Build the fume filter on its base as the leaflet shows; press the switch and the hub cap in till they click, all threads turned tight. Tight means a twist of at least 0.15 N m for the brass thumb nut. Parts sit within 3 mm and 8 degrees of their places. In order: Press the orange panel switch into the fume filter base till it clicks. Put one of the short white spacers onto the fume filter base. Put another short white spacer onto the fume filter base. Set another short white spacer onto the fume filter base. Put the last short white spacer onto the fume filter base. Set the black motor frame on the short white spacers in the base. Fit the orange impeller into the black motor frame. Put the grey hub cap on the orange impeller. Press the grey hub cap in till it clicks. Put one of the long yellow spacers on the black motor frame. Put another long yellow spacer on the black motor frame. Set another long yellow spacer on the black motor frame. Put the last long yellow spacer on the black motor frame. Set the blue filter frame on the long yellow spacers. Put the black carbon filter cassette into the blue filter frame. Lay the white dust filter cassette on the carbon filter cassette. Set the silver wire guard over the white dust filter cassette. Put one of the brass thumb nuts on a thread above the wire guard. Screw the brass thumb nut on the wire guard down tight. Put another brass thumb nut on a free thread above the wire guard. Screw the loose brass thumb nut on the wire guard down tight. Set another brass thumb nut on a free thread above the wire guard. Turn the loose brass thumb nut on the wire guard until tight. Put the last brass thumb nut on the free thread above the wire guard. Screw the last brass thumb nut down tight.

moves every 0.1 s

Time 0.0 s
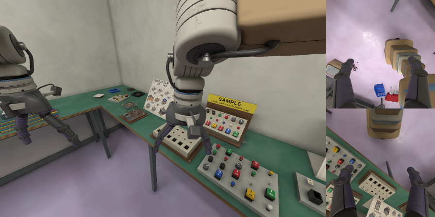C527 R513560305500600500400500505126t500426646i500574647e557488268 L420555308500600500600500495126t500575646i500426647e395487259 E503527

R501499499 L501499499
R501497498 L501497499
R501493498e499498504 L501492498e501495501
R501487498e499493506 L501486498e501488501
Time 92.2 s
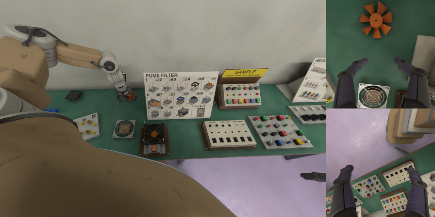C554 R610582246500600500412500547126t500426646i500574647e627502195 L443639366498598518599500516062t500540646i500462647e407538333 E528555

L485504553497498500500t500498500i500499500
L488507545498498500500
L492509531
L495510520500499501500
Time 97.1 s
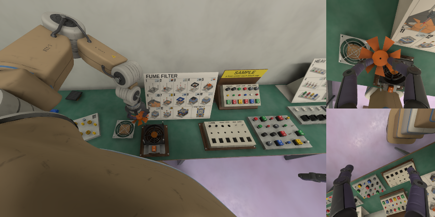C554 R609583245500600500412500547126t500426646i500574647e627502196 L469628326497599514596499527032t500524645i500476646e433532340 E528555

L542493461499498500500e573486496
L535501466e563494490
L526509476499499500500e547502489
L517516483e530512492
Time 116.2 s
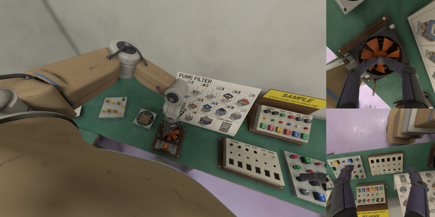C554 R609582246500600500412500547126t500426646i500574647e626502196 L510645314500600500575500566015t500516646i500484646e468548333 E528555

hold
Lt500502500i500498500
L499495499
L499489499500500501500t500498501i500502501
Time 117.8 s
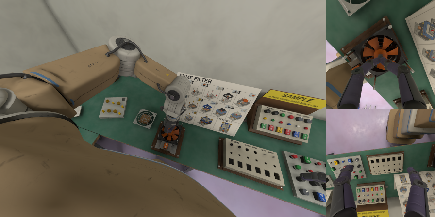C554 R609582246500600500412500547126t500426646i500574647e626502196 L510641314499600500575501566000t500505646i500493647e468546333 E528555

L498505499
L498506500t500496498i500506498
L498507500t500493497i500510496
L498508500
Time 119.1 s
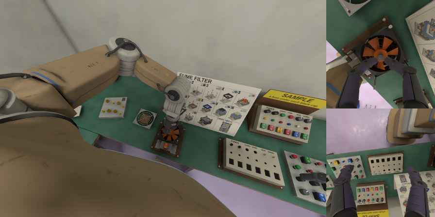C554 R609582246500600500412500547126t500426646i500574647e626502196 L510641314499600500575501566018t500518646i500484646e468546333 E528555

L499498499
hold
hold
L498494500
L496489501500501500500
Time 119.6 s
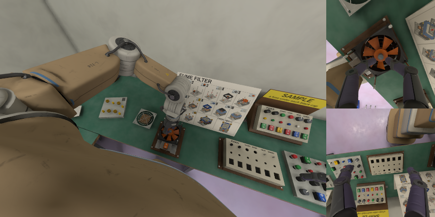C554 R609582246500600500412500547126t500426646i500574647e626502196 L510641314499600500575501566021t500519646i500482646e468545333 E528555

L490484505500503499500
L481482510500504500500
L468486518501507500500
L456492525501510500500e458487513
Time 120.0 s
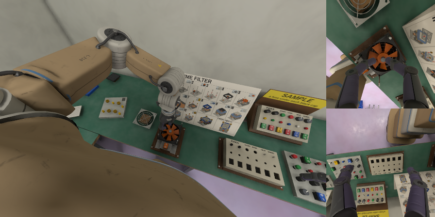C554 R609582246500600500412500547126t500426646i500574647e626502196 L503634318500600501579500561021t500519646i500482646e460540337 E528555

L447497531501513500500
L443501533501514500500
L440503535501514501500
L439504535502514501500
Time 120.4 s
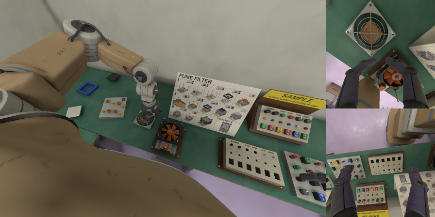C554 R609582245500600500412500547126t500426646i500574647e626502195 L481634332500600502589499545021t500519646i500482646e436537340 E528555

L439504535502515501500
L440504535502515501500
L441504534502514501500e453495486
L440504534502515501500e458497484
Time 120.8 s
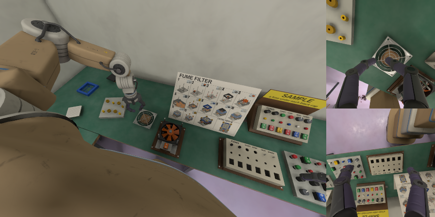C554 R609582245500600500412500547126t500426646i500574647e627502195 L457637346500600504596499527021t500519646i500482646e413536336 E528555

L444504533502514500500e462503482
L449505530501513501500e471506484
L457506525501511501500
L466508519502509501500
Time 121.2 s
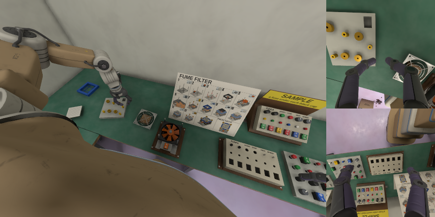C554 R610583246500600500412500547126t500426646i500574647e627502196 L437639358500600505599499510021t500519646i500482646e400538330 E528555

L477510513502506501500
L486511508501504500500
L493510503
L498506500e501507500
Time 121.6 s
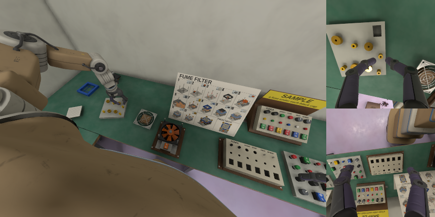C554 R610583246500600500412500547126t500426646i500574647e627503196 L428645364501600506600499502021t500519646i500482646e399540328 E528555

L500503499e501508501
hold
hold
hold
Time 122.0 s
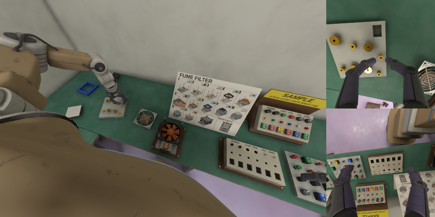C554 R610581246500600500412500547126t500426646i500574647e627502195 L428644364500600507600499502021t500519646i500482646e399540328 E528555

hold
hold
hold
L501498498
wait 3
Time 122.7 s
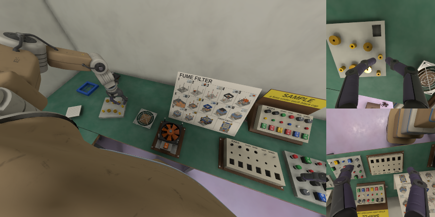C554 R610582246500600500412500547126t500426646i500574647e627502195 L429644364500600507600499502021t500519646i500482646e399540328 E528555

L500504498500500501500
L500510498
L499512498
L499510499t500495500i500504500
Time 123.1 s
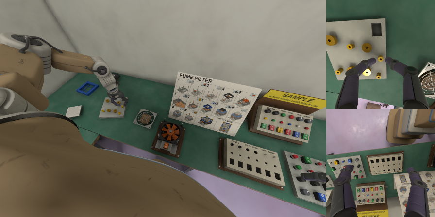C554 R610582246500600500412500547126t500426646i500574647e627502195 L429648363500600506600500502021t500519646i500482646e400542329 E528555

L500507499501500500500
L500505499t500495500i500504500
Lt500495500i500504500
Lt500495500i500504500
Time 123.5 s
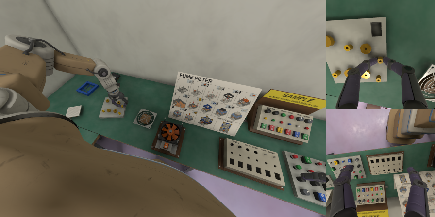C554 R610582246500600500412500547126t500426646i500574647e627502195 L429651363499600507600500502010t500513646i500486647e401543329 E528555

Lt500499500i500501500
Lt500496498i500507497
Lt500492496i500513494
Lt500490495i500516493
L500498499
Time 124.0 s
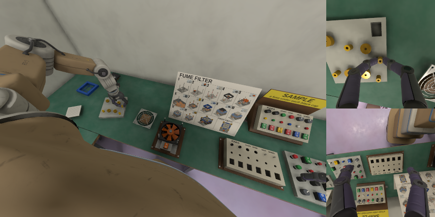C554 R610582246500600500412500547126t500426646i500574647e627502195 L429651363500600507600500502008t500511646i500487646e401543329 E528555

L500493498t500490496
L502487498500501500500
L509480495500503500500
L518475491500505500500
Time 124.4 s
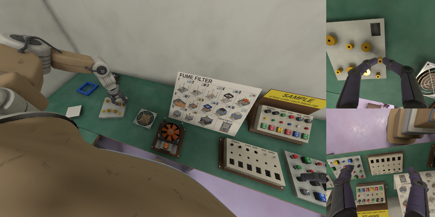C554 R610582246500600500412500547126t500426646i500574647e627502195 L430646363500600507600500500008t500511646i500487646e400541329 E528555

L532474486500508500500
L545476481500511500500
L555482476499513500500
L560485474499515500500e539494519
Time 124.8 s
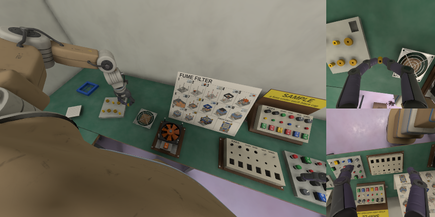C554 R610582246500600500412500547126t500426646i500574647e627502195 L447637356501600507599500486008t500511646i500487646e405538332 E528555

L563486472500516500500e548492520
L563486472500516500500e550495517
L561487473499516500500e552498513
L563487472499516499500e558497510
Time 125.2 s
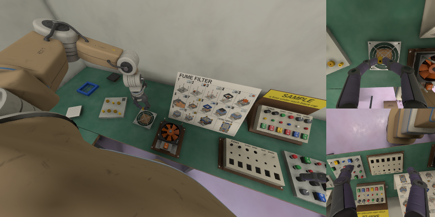C554 R609583245500600500412500547126t500426646i500574647e627502196 L472633345502600507593501464008t500511646i500487646e425537339 E528555

L563487473500516499500
L562488472500516500500
L562487473500516500500
L561488473499516499500
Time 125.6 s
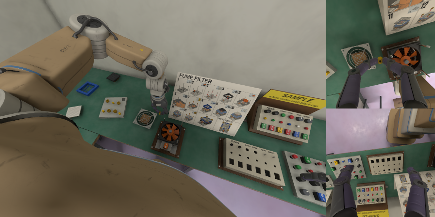C554 R609582245500600500412500547126t500426646i500574647e626502195 L498628334503600506583501444008t500511646i500487646e450534339 E528555

L556489475499515499500
L550491478500513499500
L542495482500511499500
L533499485500509499500
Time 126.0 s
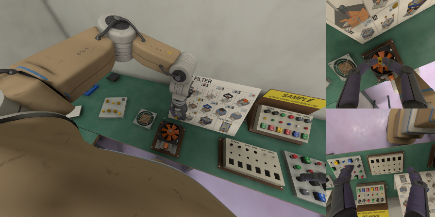C554 R609582245500600500412500547126t500426646i500574647e626502196 L520625324505600505570500429008t500511646i500487646e469533333 E528555

L521504490500506500500
L512507494
L505508497500501499500
L501507499500501499500
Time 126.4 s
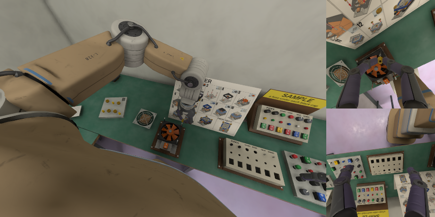C554 R609582246500600500412500547126t500426646i500574647e626502196 L527628321505600504566500425008t500511646i500487646e476535330 E528555

hold
L499500499
hold
hold
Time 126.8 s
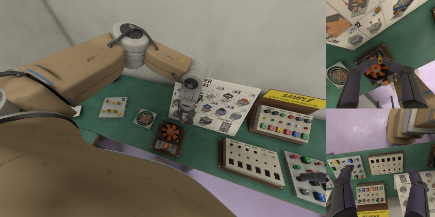C554 R609582245500600500412500547126t500426646i500574647e626502196 L527629321505600504566500425008t500511646i500487646e476536329 E528555

hold
hold
L497499500
L497499501
hold
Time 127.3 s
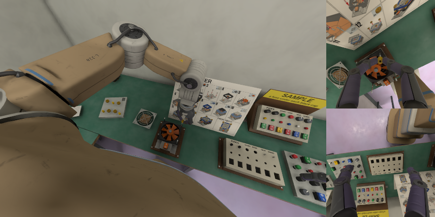C554 R609582246500600500412500547126t500426646i500574647e626502196 L527629322505600504566500425008t500511646i500487646e476536330 E528555

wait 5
L498500499
L498502499
L498504499501500500500
L498504499
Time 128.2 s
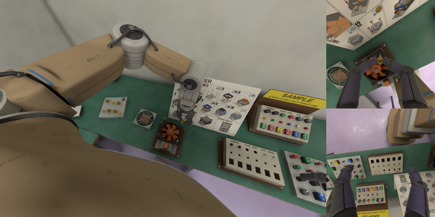C554 R609582246500600500412500547126t500426646i500574647e626502196 L526630322505600505566500425008t500511646i500487646e476537329 E528555

L498504499
L499504500
L499504500
L499503500
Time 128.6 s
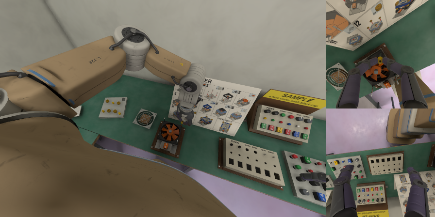C554 R609582246500600500412500547126t500426646i500574647e626502196 L526632322505600505566501425008t500511646i500487646e476538329 E528555

L498503499
L498503499
L498502499
hold
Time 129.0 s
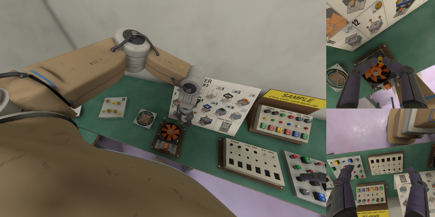C554 R609582246500600500412500547126t500426646i500574647e626502196 L526634322505600505566501425008t500511646i500487646e477539329 E528555

hold
hold
L499510500
L499521500t500492497i500512496
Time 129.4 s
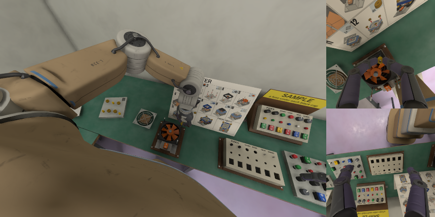C554 R609582246500600500412500547126t500426646i500574647e626502196 L526637322505600505566501425008t500511646i500487646e477540329 E528555

L498523500t500497499i500504499
L498518500t500501500i500499500
L499510499t500503500i500497500
Lt500505500i500495500
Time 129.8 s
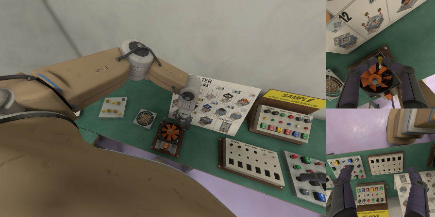C554 R609582246500600500412500547126t500426646i500574647e626502196 L526644322505600505566501425012t500513646i500485646e478546327 E528555

hold
Lt500504500i500498500
L498497500
L498492500t500502500
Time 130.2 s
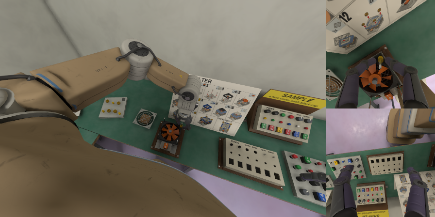C554 R609582246500600500412500547126t500426646i500574647e626502196 L526643322505600505566501425020t500519646i500482646e478546327 E528555

L498485500i500499500
L496475500500499500500
L492467502499498500500
L483464506499495500500
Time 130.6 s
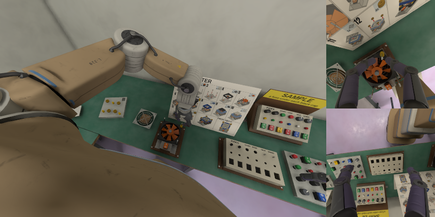C554 R609582246500600500412500547126t500426646i500574647e626502196 L524633323505600505567500426022t500519646i500481646e475540330 E528555

L473468511499491500500
L460478516499487500500
L449488521498483500500
L441499523498481500500e446497517
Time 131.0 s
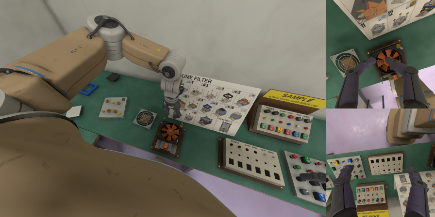C554 R609582246500600500412500547126t500426646i500574647e626502196 L510625329505600504579499438022t500519646i500481646e459534337 E528555

L438505525498479500500
L435507526498478501500
L436508526498479501500
L435508526498479501500
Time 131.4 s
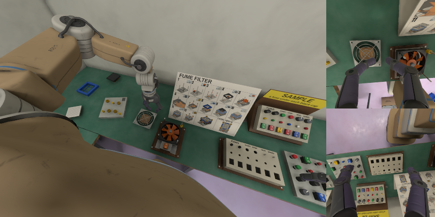C554 R609582245500600500412500547126t500426646i500574647e626502195 L482629341504600503595497468022t500519646i500481646e435535340 E528555

L435508526499478501500
L436508526499478501500
L436508526499478500500
L437508526499479500500
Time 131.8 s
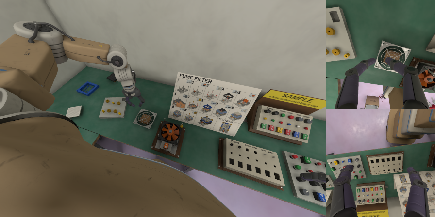C554 R609582245500600500412500547126t500426646i500574647e627502195 L459632351503600501600497495022t500519646i500481646e412537335 E528555

L437507526499479501500e467501485
L437507526499479501500e473500485
L437507526499478501500e480501489
L441508523500480501500
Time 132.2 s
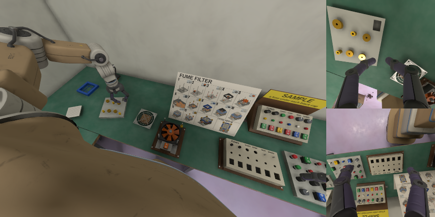C554 R610582246500600500412500547126t500426646i500574647e627502195 L430636363502600500596498529022t500519646i500481646e399538329 E528555

L446508522500481501500
L454509518500484501500
L463510514500487501500
L475512510501492501500
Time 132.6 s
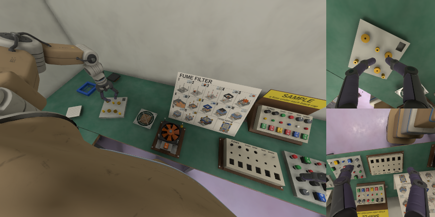C554 R610582246500600500412500547126t500426646i500574647e627502195 L412641371502600499587499549022t500519646i500481646e397540327 E528555

L485512506501495501500
L493510502
L498507500500499501500
hold
